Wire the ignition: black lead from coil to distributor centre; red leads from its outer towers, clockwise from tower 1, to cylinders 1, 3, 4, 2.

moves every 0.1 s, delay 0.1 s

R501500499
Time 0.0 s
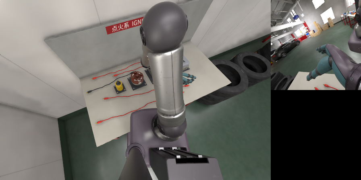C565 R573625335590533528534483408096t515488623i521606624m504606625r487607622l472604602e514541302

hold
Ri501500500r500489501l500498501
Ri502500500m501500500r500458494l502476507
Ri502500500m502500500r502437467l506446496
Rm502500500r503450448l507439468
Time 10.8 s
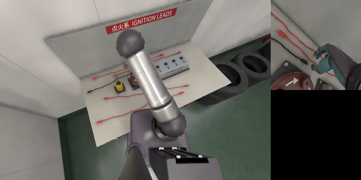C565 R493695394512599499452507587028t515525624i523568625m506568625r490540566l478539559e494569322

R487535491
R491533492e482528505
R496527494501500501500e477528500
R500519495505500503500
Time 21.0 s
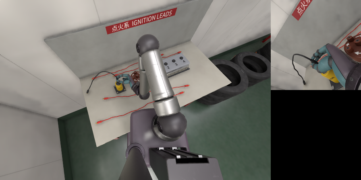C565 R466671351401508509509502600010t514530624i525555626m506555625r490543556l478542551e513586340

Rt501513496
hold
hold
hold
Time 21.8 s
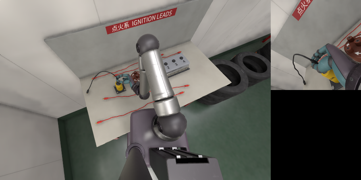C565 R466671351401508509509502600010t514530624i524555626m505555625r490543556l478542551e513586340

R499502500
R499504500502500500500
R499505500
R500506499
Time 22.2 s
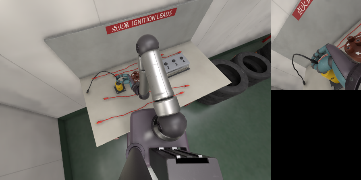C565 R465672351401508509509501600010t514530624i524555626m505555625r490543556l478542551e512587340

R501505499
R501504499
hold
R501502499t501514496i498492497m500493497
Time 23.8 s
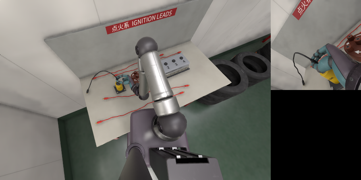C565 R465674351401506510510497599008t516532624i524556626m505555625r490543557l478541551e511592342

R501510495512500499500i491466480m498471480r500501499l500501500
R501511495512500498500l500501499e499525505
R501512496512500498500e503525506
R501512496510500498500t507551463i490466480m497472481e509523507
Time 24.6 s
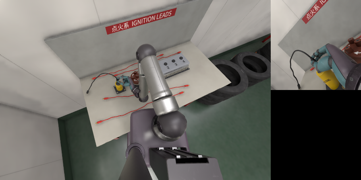C565 R465677350401504511510475596006t521537622i527559627m507556625r490543556l478542551e513603345

R499505500491500499500e515496503
R499501501484500499500
R499498502478499499500
R500496503478499498500
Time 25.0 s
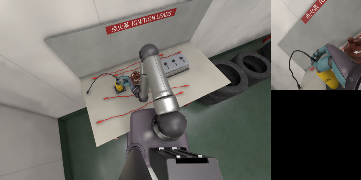C565 R465677350401504511510483598006t520537622i527559627m507556626r490543556l478542551e518600346

R500495503483500498500
R500495502489500498500i490466481m497470479
hold
Rt510551463i490469482
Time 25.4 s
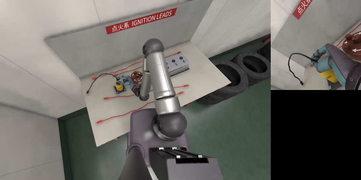C565 R466676351401508509509499600006t515535623i525556626m506556626r490543556l478542551e521593345

hold
hold
R500498500500500500500t509544473i492477488m498476485
R500498499t503516495i497492497m499491496
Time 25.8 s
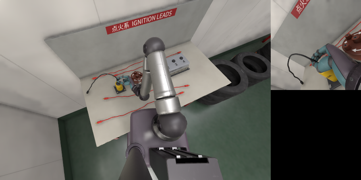C565 R466676350401508509509501600006t515535623i526555626m506556626r490543556l478542551e521593345

Rt500499500i500501500m500501500
R501498498t500497500i500504500m500503500
R503498498t500496499i500505500m500505500
R507497498t501490500i499516499m500512499r500498503l500498504
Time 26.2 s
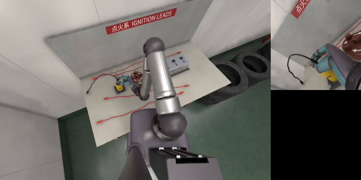C565 R466676350401508509509500600012t514531623i526557626m506559626r490543556l478542551e521592344

R516493498i499512499m500510499r500499503l500499503
R524488497500500498500t500496501i498507499m500506499r500498507l501498506
R531479496500499495500t500501501i498500500m500501500r500500504l500500503
R533470496499499491500r500500504l500500503e510450482
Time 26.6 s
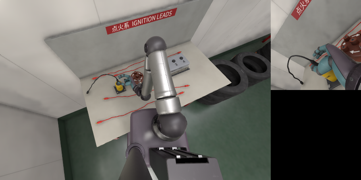C565 R470674350401509509509500600031t515523624i524570625m506569625r490541561l478540556e524589344

R531462497499500486500r500500502l500500502
R526456497499500482500r500500502
R520449497499500479500
R515443497498500479500r500499501l501500501
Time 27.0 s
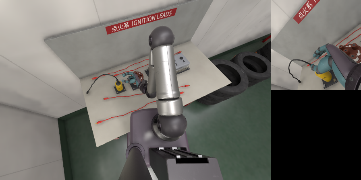C565 R479664349403524508508500600029t515525624i523569626m506569626r490541564l478540558e526566333

R510439497498500479500r500499501
R507438497498500479500m500499500r500499501
R505446497499500482500l500499501
R505457498499501486500
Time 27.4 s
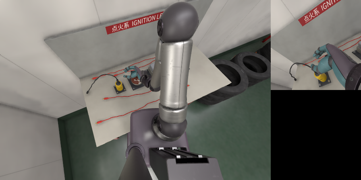C565 R482647349411544507508500600029t515525624i523569626m506569626r490540566l479540559e528538302

R504473499
hold
R502494500500500498500
hold
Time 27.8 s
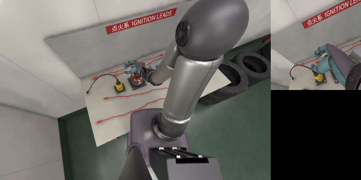C565 R483639349415553507509500600028t515525624i523569626m506568625r490540566l479539560e531532288

hold
hold
hold
B500508500
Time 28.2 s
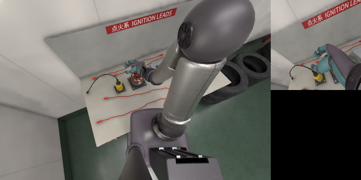C565 R483639349416553507509500600028t515525624i523569626m506568625r490540566l479539560e531532287

B500521500
B499534500
B499535500
B499525500
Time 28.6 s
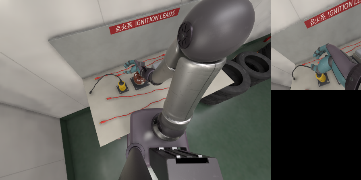C565 R483639349416553507509500600028t515525624i523569626m506568625r490540566l479539560e531532287

hold
hold
hold
hold
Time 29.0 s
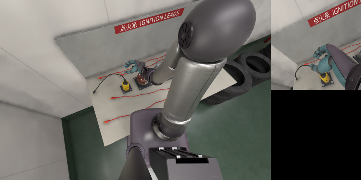C565 R484638349415553507509500600028t515525624i523569626m506568625r490540566l479539560e531532287

hold
hold
hold
hold
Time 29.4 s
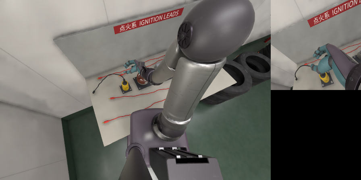C565 R483639349416553507509500600028t515525624i523569626m506568625r490540566l479539560e531532287

hold
R500499500
R497499501502499500500
R493498503504499499500
R488497505507498499500e499503508
R483496508509498498500e500504511
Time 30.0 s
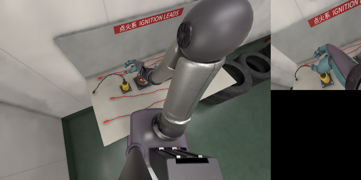C565 R482638350416553508508498600028t515525624i523569626m506568625r490540566l479539560e530532288

R478496510511498497500e500505515
R473495513514498497500e499506518
R468494514516498496500e498508521
R463494514517499495500e498510523
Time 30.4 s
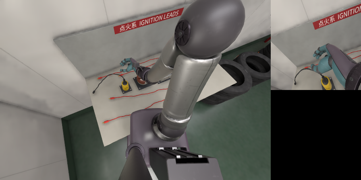C565 R475637353417554512505486599028t515525624i523569626m506568625r490540566l479539560e530534293

R460493514517500495500e498511525
R458494513517502494500e499513528
R457494512516504493500e499515530
R457495511515506491500e500517531
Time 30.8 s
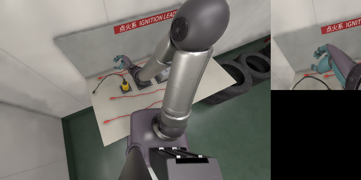C565 R463636358420556522504469595028t515525624i523569626m506568625r490540566l479539560e530537301

R458497507512508489500e500518532
R459499503509509488500e500520532
R462501499505509486500e501521532
R465503494501509485500e502523532
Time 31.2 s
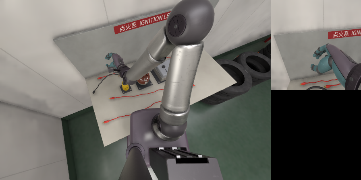C565 R450635361429561535507456590028t515525624i523569626m506568625r490540566l479539560e530543310

R468504488497508483500e503523531
R471505482493506482500e503524530
R474506476489504481500e504524528
R476506471486501480500e504524527
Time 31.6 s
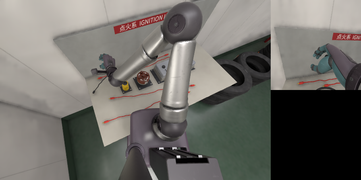C565 R440637358443573539507457590028t515525624i523569626m506568625r490540566l479539560e531550319

R479504465484498481500e504524525
R481502462482495482500e505523523
R484499460482492483500e505521520
R487496460482490485500e505520518
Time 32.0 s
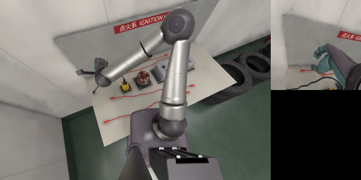C565 R434639348458588525499472596028t515525624i523569626m506568625r490540566l479539560e532557326

R489494461483489487500e505518516
R491492463484489490500e504516513
R493492468487489492500e503514511
R495492474489491494500e503511509
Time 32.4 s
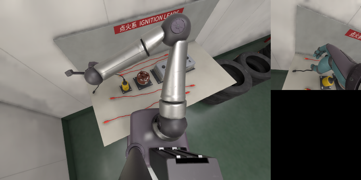C565 R431638336469595505486490599028t515525624i523569626m506568625r490540566l479539560e533562331

R497493480492493496500e502508507
R499495487
R500497492497497499500
hold
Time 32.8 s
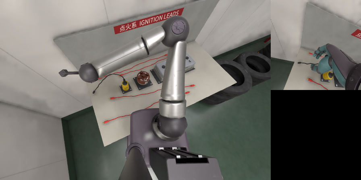C565 R430636330474596495479499598028t515525624i523569626m506568625r490540566l479539560e533564332

R501499498
hold
hold
R499502500501500498500
R496506500502500496500
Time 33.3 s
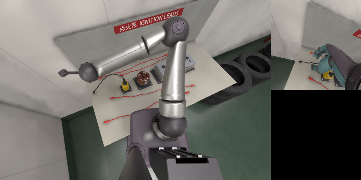C565 R430636329474596494477500597028t515525624i523569626m506568625r490540566l479539560e534564332

R491513501503500491500
R486520502504500487500
R481528503505499482500
R479534504506499479500
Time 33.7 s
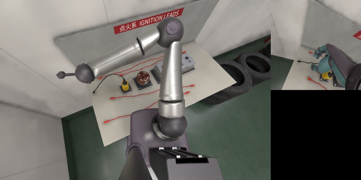C565 R427640330483598496477500597028t515525624i523569626m506568625r490540566l479539560e524565332

R478538504507499477500
R478540503508499476500
R478541503508499476500
R478542502508499476500e434535486
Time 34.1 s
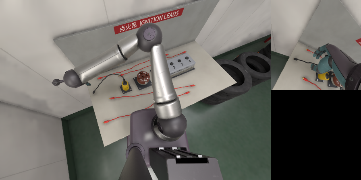C565 R421652332507600503476499597028t515525624i523569626m506568625r490540566l479539560e504572330

R479542503508499476500e435540483
R479543503509499476500
R479543503509499476500
R479544503509499476500
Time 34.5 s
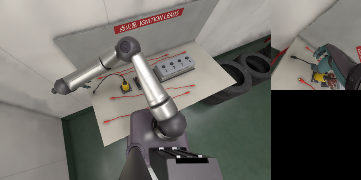C565 R416665334531594511475497597028t515525624i523569626m506568625r490540566l479539560e486583324

R479544503509500476500
R480544504508500476500
R482541503508500478500
R484536503507500480500
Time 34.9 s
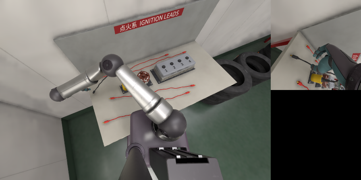C565 R410678336554582519474495596028t515525624i523569626m506568625r490540566l479539560e469599314

R488528502506499485500
R492520502505499489500
R496511501
R499505500502500497500
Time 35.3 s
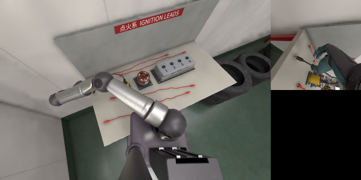C565 R407686337567571523472494596028t515525624i523569626m506568625r490540566l479539560e462611305

hold
hold
hold
hold
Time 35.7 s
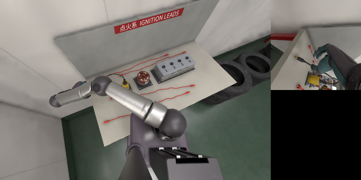C565 R406687337568569524472494596028t515525624i523569626m506568625r490540566l479539560e461612303

hold
hold
hold
R502499499
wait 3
R502506500500499500500
R503514500501498500500
R504528500502496499500
R505537500503496499500
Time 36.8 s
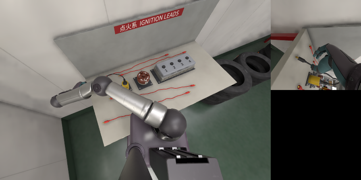C565 R407690337568569526471493595028t515525624i523569626m506568625r490540566l479539560e461614304

R507539500503496499500
R507535500
R506525500501498500500
R505516500
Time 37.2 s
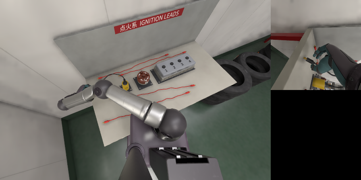C565 R408701338568568529468491594028t515525624i523569626m506568625r490540566l479539560e461620302

R503508500
hold
hold
hold
